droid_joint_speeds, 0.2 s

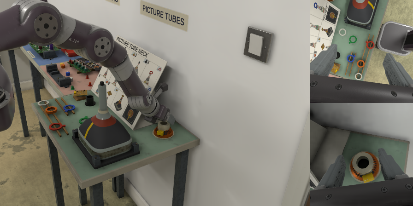R joints -9 74 31 45 148 19 21, 669 -49 74, 68 29 -68, 39 -92 0, 67. L joints 32 9 4 131 38 45 33, 341 248 377, 19 -39 -90, -98 -11 -16, 94. Torso joints 811. Base. Camera 33 -895 690, 51 73 -46, 83 -56 3

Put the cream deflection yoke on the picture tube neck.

[-0.02, 0.37, -0.19, -0.25, -0.06, -0.06, 0.08, 0.29, 0.00, 0.00, 0.00, 0.00, 0.00, 0.00, -0.01, 0.00, 0.000, 0.000, 0.000, 0.00]
